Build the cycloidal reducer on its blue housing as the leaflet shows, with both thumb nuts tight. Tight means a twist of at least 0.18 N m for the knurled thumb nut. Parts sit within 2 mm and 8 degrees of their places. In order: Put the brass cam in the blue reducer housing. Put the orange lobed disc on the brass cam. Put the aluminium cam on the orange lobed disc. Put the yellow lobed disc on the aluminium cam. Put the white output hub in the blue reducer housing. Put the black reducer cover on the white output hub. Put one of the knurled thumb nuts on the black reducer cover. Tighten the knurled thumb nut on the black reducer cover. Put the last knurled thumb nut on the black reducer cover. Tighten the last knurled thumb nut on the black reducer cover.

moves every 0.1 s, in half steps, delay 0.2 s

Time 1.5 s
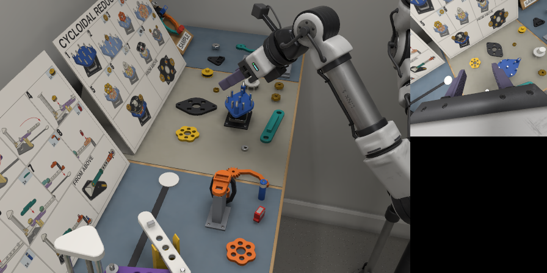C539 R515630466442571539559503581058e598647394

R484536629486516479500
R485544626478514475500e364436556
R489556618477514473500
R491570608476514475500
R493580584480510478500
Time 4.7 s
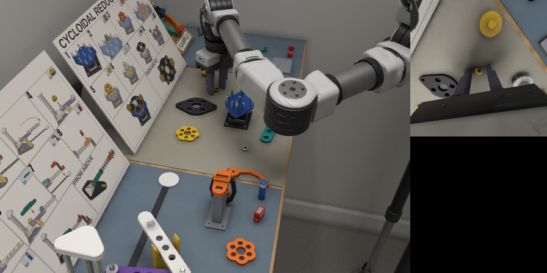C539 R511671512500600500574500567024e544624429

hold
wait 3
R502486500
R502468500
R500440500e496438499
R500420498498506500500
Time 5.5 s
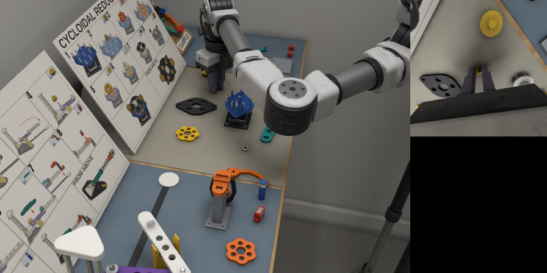C539 R511670512500600500574500567015e544623429

R505418485500538500500e508428489
R511434474500572500500e519438477
R513452464500592500500e525456468
R516468462500596500500e529460465
R516478460500598498500e529474465
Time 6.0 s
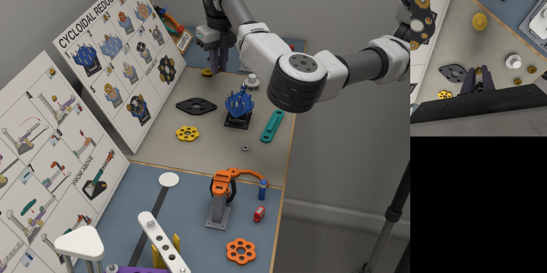C539 R512652509499600500592500539015e547606425

R516480460500598498500
R516484462500598498500e529484467
R513486464500598500500e529484469
R515486464500600500500e529490469
R515488464500600500500e530486471
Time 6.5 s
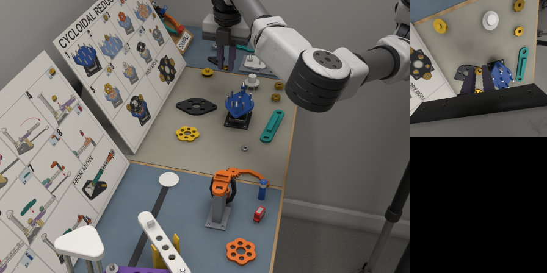C539 R516646499500600500589500454015e554601416

R516488460500598500500e533490470
R517490458500598500500e535492468
R519492457500598498500e537492469
R519496457500596500500e540498465
R518508459500586500500e541492469
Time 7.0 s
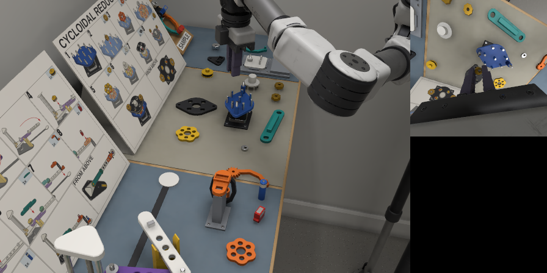C539 R521643489500600500521500402015e563599408

R515520466500570500500e534500474
R508528479500542498500e520512482
R504528493500518500500
R500518498
R500506500500502500500
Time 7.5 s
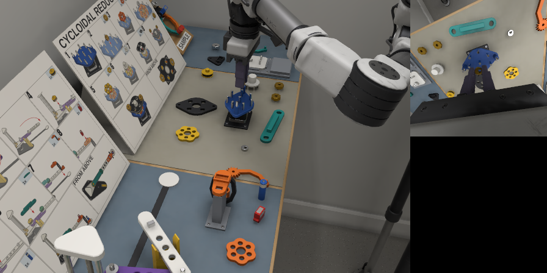C539 R524647480500600500463500407015e570600403

hold
hold
R500500502
hold
hold
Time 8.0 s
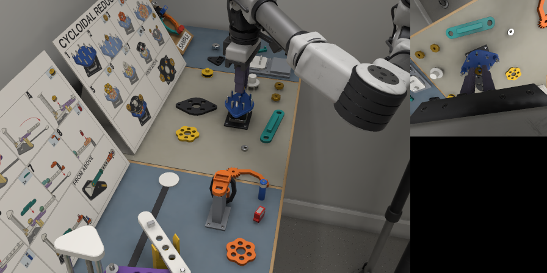C539 R524649480500600500461500408015e569601403

hold
R500506500
R500512502
R500516502
R500518502
R500516500
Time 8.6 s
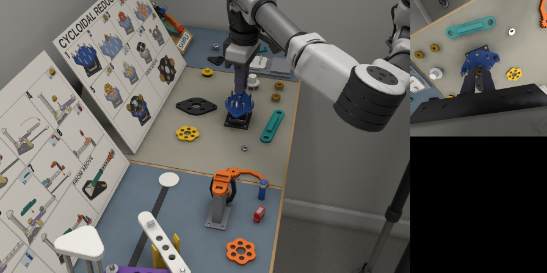C539 R524651481500600500461500408015e569602403

R500512500
R500510500
R500510500
R500514500
R500518500
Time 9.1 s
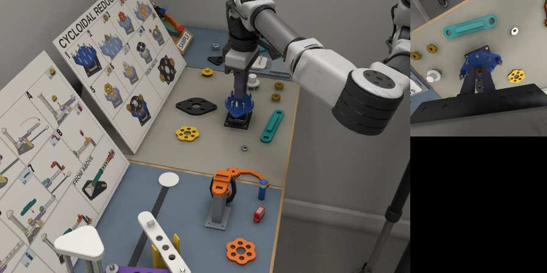C539 R524654481500600500461500408015e569603403

R500518500
R500514500
R500512500
R500510500
hold
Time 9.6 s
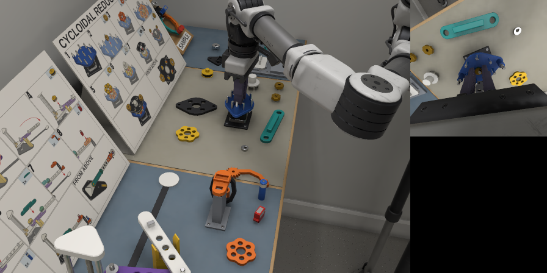C539 R524658481500600500461500408015e569605402

hold
R502502500500500500510
R502502500500500500507
hold
hold
hold
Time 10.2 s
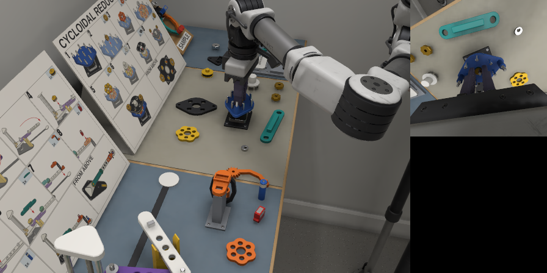C539 R524658481500600500461500408022e569606402

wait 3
R500488500
R500472500500498500500
R499444494500492500500
R498426481500484500540
R495426444500466500540
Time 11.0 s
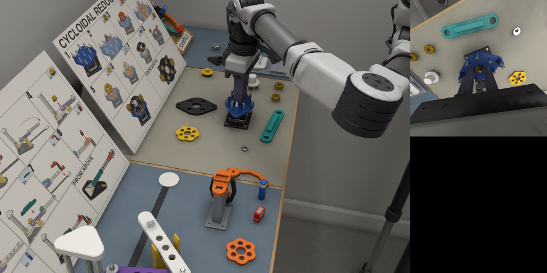C539 R524653480500600500463500407022e569603402

R494438407500446500540
R493460380500430498540
R493478372500422498540
R491492370500414500537
R491498370498408500500
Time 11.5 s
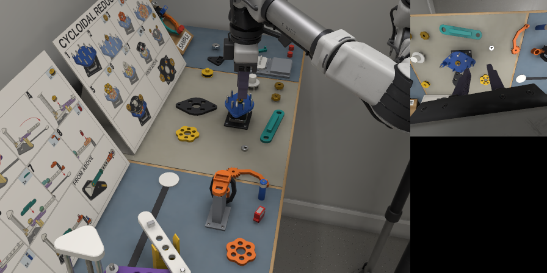C539 R523639457500600501512501401051e587596394

R493500372498406500500
R492502376498406500500e559482489
R492502376498406500500e552478494
R490500376500406498500e542484496
R491502374500406500500
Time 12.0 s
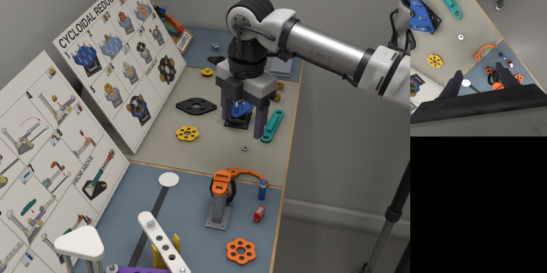C539 R521639423500600500582500443074e604593390

R491506372498406500500
R491518372498412500500
R490534376498418500500
R493562394500426500500
R494586419500438500500
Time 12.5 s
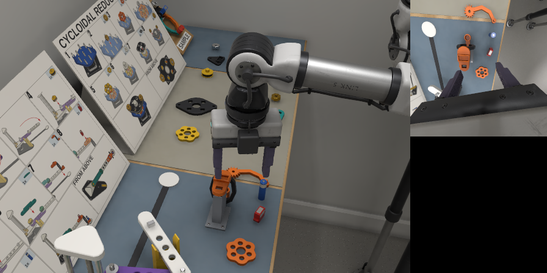C539 R519642390500600500598500520074e609593389

R495596454498458500500
R495588483498478500500
R496566499498492500500
R500542502
R500520502500500502500
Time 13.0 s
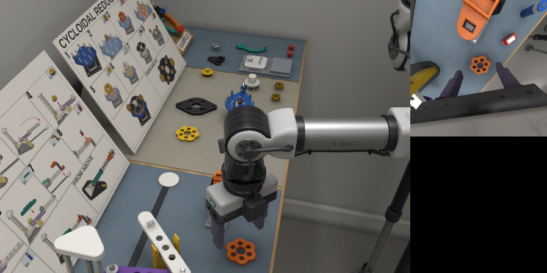C539 R519663378501600500585499552074e608602387

hold
hold
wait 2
R502510500
R504522499
R504526499
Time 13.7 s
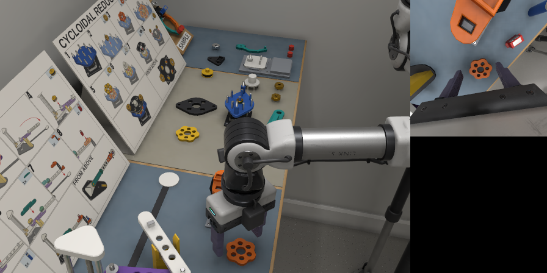C539 R519666378500600500585500552074e609604387

R502522498
R502514500
hold
hold
R500500500500498500460
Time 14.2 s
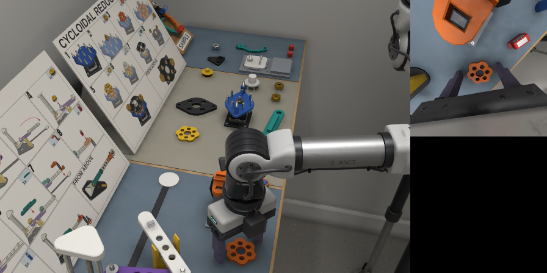C539 R519670378500600500585500552074e609606386

R500500500500498500460
R500500500500500500460
hold
R500500500500500500460
R500500500500500500460
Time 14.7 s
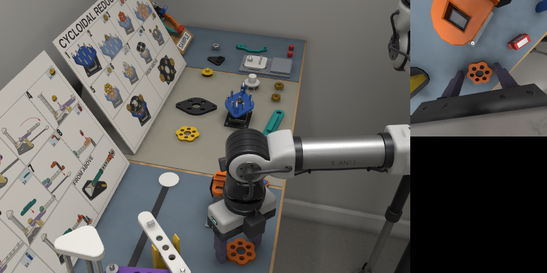C539 R520670378500600500585500553057e609606386

R500500500500500500490
R500500500500500500490
R500500500500500500490
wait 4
R500486500
R500468500
R500440500
R500416500
R501392506500502500500
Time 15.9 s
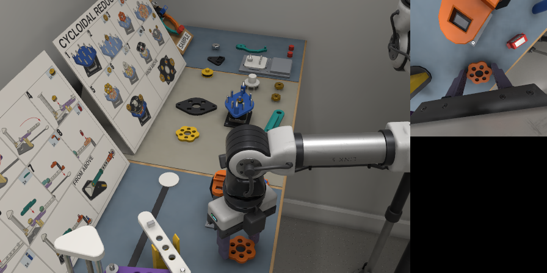C539 R519664378500600500585500553056e610603387

R502384519500506498500
R505406558500512498500
R507436599500518500500
R508466624500524500500
R508482632500528500500
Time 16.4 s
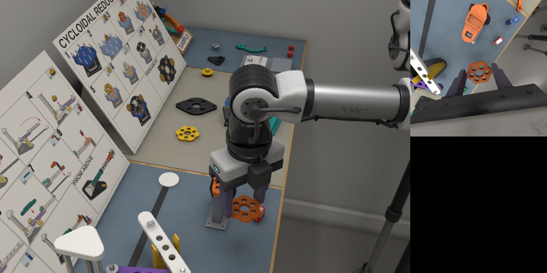C539 R520641386500600500588500548056e610590389

R508494634500530500500
R508500634500532500500
R508502634502532498500
R508500634502534498500
R509500637502534500500
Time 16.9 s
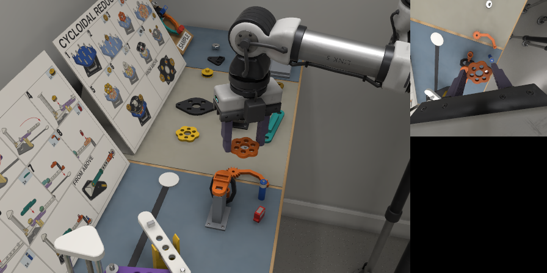C539 R521638420500600499597501524056e606586391

R508502634500532500500
R508502634500532500500
R508504634502530500500
R508512632502528500500e415502536
R506522624502524500500e405526538
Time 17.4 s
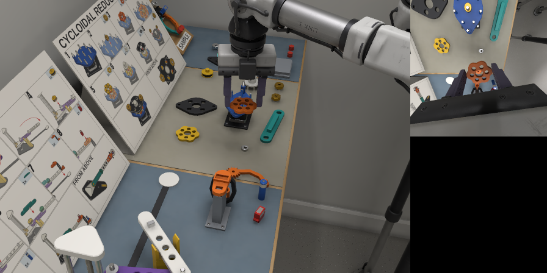C539 R523638456500600499600500494056e589584397

R504538601500518500500e416534532
R504550572500514500500
R502546539
R501534515502504500500
R500520502
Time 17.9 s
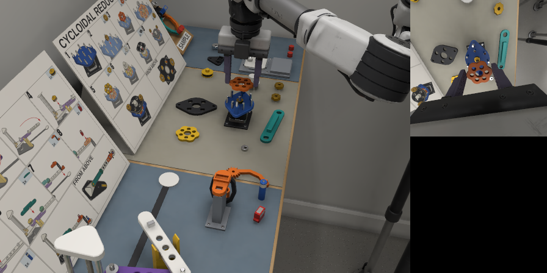C539 R525647482500600499597500477056e571589405

hold
R500500498
hold
hold
hold
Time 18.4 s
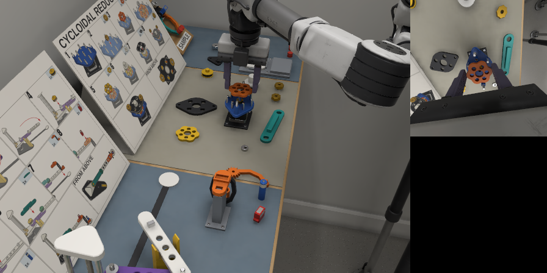C539 R525650482500600500597500476056e571591404

hold
R498506500500498500500
R498512498
R498514498
R500512500
R500510500
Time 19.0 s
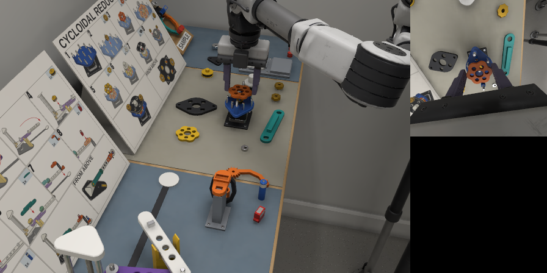C539 R524652482500600500597500477056e571592404

R500510500
R500514500
R500518500
R500518502
R500512500
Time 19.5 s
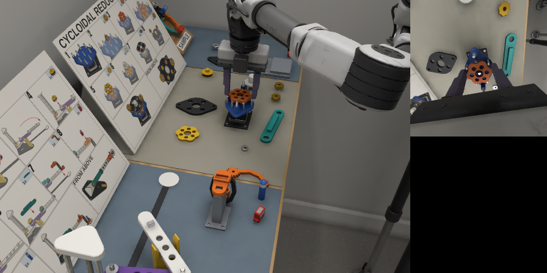C539 R524656482500600500597500477056e570593404

R500512500
R500514500
hold
hold
R500504500500500500511
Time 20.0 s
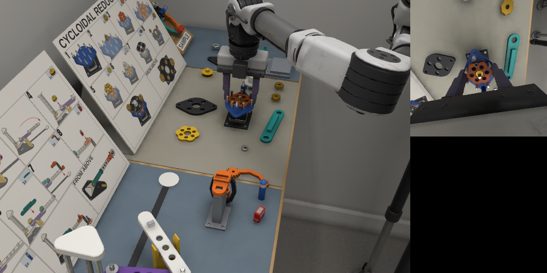C539 R524658482500600500597500477056e570594404

hold
hold
hold
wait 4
R498488500
R498472498502498500500
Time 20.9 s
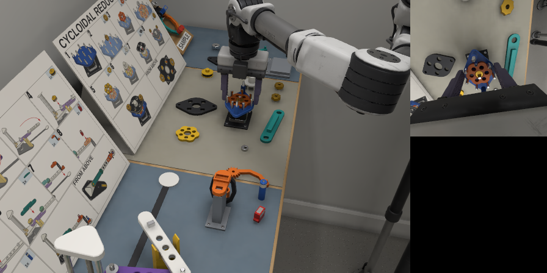C539 R524658482500600500597500477067e570594404

R500448490506492499500
R505434476513480496466
R506444448529458498500
R505468424543438498500
R504488409552426504500
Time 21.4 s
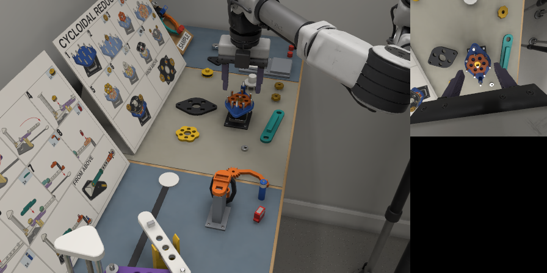C539 R525645475499599515600501498067e579593398

R500500410553424511500
R498526416546430515500
R496554428538442516500
R496574456522466511500
R497578485
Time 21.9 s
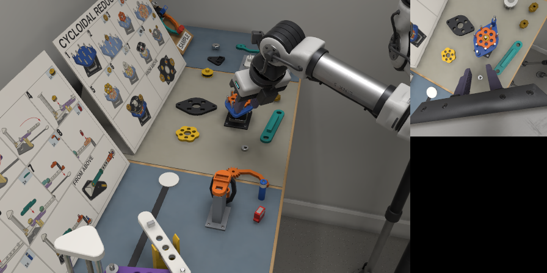C539 R525652453471584545584500555033e618616385

R500562500
R500542502
R500520500
hold
hold
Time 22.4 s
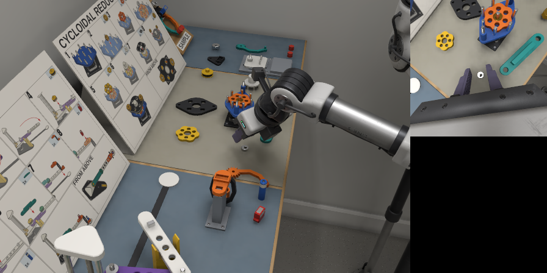C539 R525664452469584545583500556033e623625385

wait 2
R503512496500498500500
R503526495
R503530496
R500526498500498500500
R500516500
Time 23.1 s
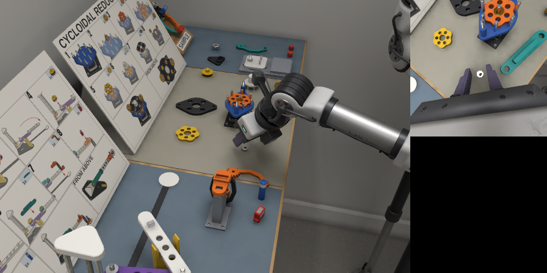C539 R526667452469584545582500557033e625627386

hold
hold
hold
R500502500
R500504500500500500467
hold
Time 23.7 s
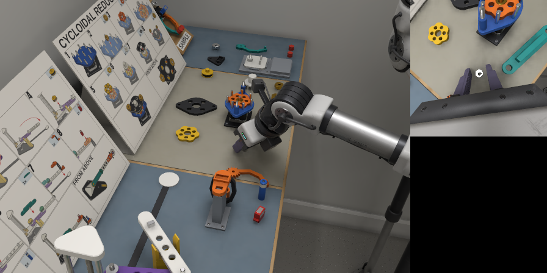C539 R526670452469584545582500558033e625628386

hold
hold
hold
hold
hold
hold
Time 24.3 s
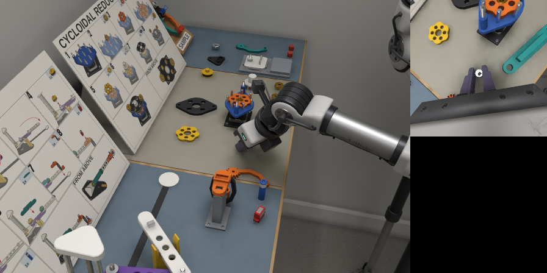C539 R526670451468584545582500558015e625628386

hold
R500502500e499528504
Re498548508
R500500500e498554510
R500492500500498500500e496534507
R500480500500496500500e498506502
